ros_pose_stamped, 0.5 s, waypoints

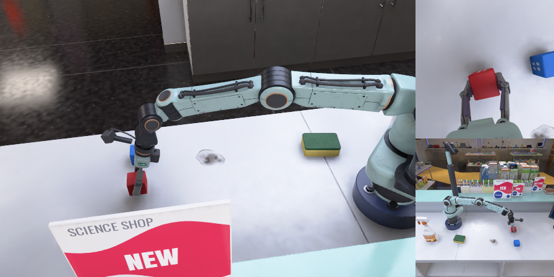R 503 341 50, 22 22 -95, 71 -71 0, 43. Camera -35 697 721, 49 -57 -66, -79 -61 -5
pose: {position: {x: 0.5034, y: 0.3415, z: 0.0495}, orientation: {x: -0.913, y: -0.378, z: -0.143, w: 0.060}}
gripper: {position: 0.0429}

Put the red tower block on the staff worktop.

pose: {position: {x: 0.5060, y: 0.3448, z: 0.0405}, orientation: {x: -0.912, y: -0.379, z: -0.145, w: 0.061}}
gripper: {position: 0.0331}
